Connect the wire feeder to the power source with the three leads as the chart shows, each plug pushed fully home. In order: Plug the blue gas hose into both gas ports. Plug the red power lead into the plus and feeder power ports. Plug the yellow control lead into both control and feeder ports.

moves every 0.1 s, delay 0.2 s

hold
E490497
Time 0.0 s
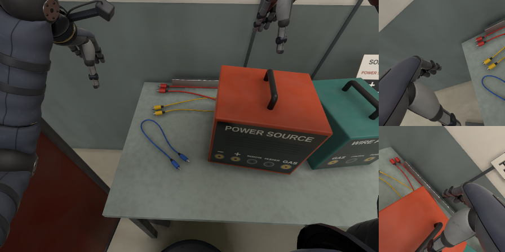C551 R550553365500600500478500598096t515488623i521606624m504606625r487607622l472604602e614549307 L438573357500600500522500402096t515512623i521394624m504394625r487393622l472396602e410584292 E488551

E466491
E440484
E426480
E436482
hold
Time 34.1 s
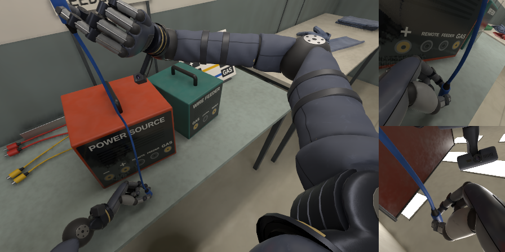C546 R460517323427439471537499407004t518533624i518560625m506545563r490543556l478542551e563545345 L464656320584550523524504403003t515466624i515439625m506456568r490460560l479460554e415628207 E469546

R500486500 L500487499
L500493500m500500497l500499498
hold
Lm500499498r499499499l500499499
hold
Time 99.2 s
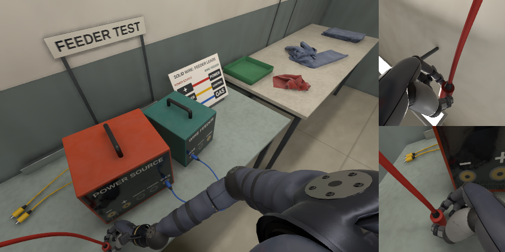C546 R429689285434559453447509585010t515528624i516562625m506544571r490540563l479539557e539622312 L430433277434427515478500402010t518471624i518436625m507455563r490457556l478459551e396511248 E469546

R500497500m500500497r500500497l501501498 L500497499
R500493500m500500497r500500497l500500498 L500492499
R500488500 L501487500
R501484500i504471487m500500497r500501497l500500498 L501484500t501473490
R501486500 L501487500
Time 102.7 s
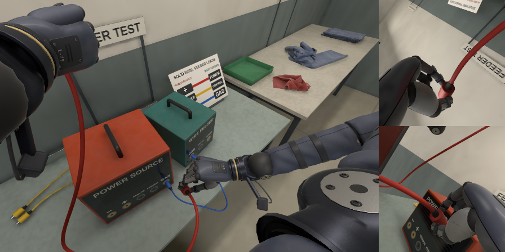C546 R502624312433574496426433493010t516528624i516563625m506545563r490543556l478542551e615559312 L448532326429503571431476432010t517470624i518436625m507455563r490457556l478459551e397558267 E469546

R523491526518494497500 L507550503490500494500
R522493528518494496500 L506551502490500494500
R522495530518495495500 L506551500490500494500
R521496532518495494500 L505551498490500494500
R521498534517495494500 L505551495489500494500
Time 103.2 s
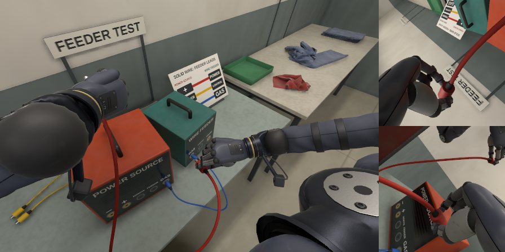C546 R514619327437576516424445464010t516529624i516563625m506545563r490543556l478542551e620551303 L452561328431523569428472437010t517470624i518436625m507455563r490457556l478459551e398571265 E469546

R520499536517495493500 L504551492489500494500
R519501539517494492500 L503551490490500495500
R519503542516494492500 L503550489490499495500
R518506546515494491500 L502550487490499495500
R518508549515494491500 L501550486490499494500
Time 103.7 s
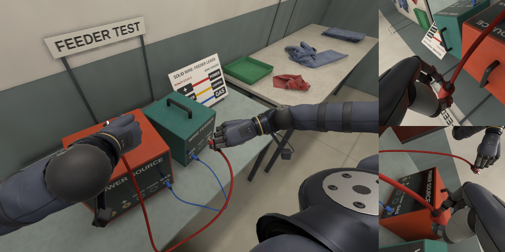C546 R525620349444576534424470442010t517529624i516563625m506545563r490543556l478542551e620551303 L454589324434542562425468442010t518470624i518436625m507455563r490457556l478459551e398586260 E469546

R516510550513494491500 L501549484490499494500
R514511550512494490500 L500549482491499495500
R513513550510495490500 L499549482491499495500e500527473
R512514551509495491500 L499548481491498494500
R510513544507495492500t501528489 L499542483492498495500
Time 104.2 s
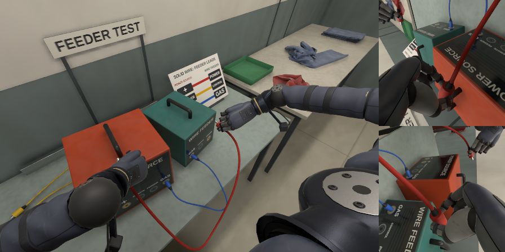C546 R534625376453575546429498430010t518529624i516563625m506545563r490543556l478542551e613558314 L455616315438559552423466446010t518470624i518436625m507455563r490457556l478459551e397600247 E469546

R507511533505496494500 L499532487494498496500
R504506520503498496500 L500519492
L500507496498500499500
R500499501t499528489
hold
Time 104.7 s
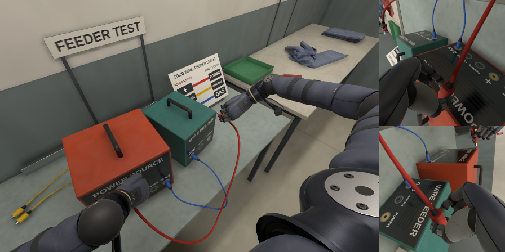C546 R538630391456576549433509426010t518529624i516563625m506545563r490543556l478542551e606563322 L455632308440567544422466447010t518470624i518436625m507455563r490457556l478459551e397607239 E469546

R500500499
hold
hold
hold
L500500499
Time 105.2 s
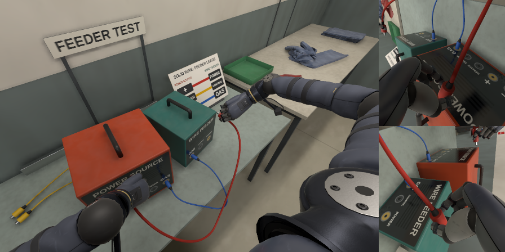C546 R538630391457576549433510426010t517529624i516563625m506545563r490543556l478542551e606563322 L455631309440567544422466447010t518470624i518436625m507455563r490457556l478459551e397607239 E469546

hold
hold
hold
hold
hold
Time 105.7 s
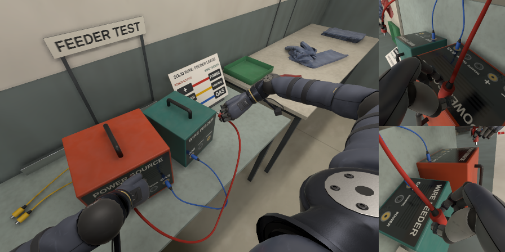C546 R538630391457576549433510426010t517529624i516563625m506545563r490543556l478542551e606563322 L455631308440567544422466447010t518470624i518436625m507455563r490457556l478459551e397607239 E469546

Rt499527490
hold
hold
hold
hold
hold
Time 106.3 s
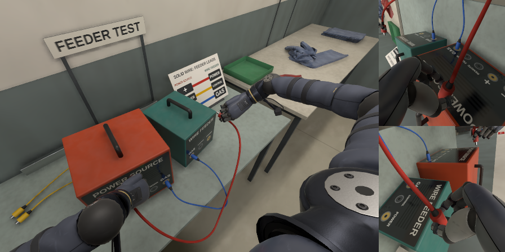C546 R538630391457576549433510426010t516529624i516563625m506545563r490543556l478542551e606563322 L455631308440567544422466447010t518470624i518436625m507455563r490457556l478459551e397607239 E469546

hold
hold
hold
hold
hold
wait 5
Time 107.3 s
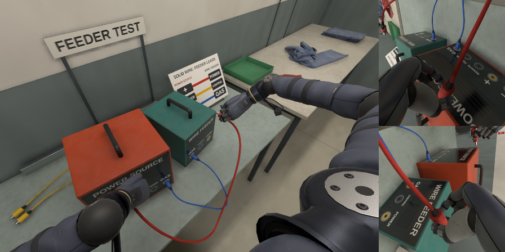C546 R538630391457575549433510426010t516529624i516563625m506545563r490543556l478542551e606563322 L455631308440567544422466447010t518470624i518436625m507455563r490457556l478459551e397607239 E469546

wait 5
Rt499528490
hold
hold
hold
hold
